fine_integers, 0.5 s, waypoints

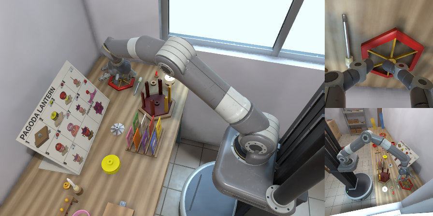R 744 -235 65, 11 -30 -95, 97 24 4, 15, tips 0 -21 175, 30 122 159, 0 17 178, -30 122 159. Base. Camera 190 511 970, 25 -55 -79, -92 -38 -2
74416,-23508,6459,17684,22419,-2385,1450,0,-2129,17520,3034,12234,15920,0,1652,17750,-3034,12234,15920,0,0,0

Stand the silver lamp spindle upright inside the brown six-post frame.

67722,-19599,5498,17372,20072,-4632,1574,0,-2033,17611,3034,12487,15649,0,1885,17812,-3034,12487,15649,30,0,-1
